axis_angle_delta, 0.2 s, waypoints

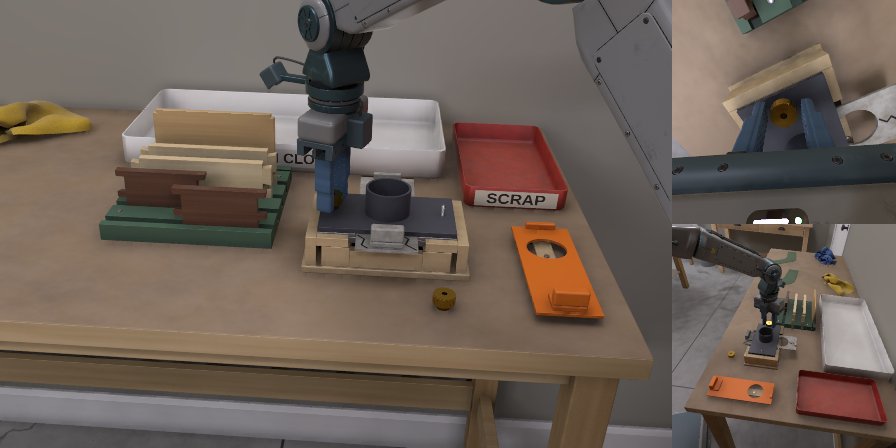R 639 172 78, 2 -1 -100, 76 -65 2, 34. Camera -186 422 496, 84 -26 -47, -28 -96 2

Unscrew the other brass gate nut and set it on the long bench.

position: 0.0 0.0 0.0; rotation: 0.00 0.00 -1.00 17.0
